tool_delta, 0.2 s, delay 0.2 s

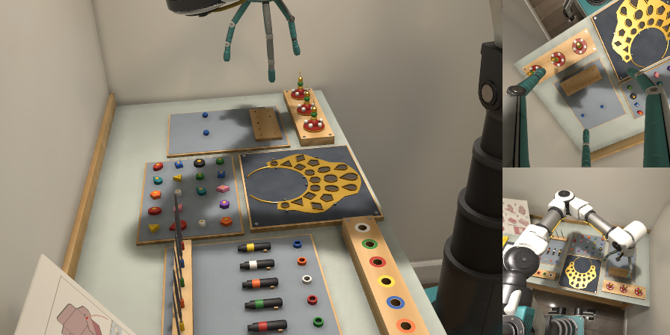R 13 472 1225, 0 100 0, -80 0 -61, 175, tips 0 -97 199, 84 48 199, -83 48 199. Base. Camera 658, -2 53 85, 100 4 0

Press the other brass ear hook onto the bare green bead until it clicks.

done
